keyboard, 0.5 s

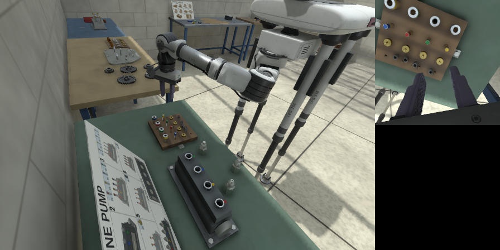R -60 415 705, 1 100 0, -88 1 47, 36. Base. Camera 596, 5 64 77, 100 -8 0

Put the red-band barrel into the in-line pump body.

> a31 f70 s39 q7
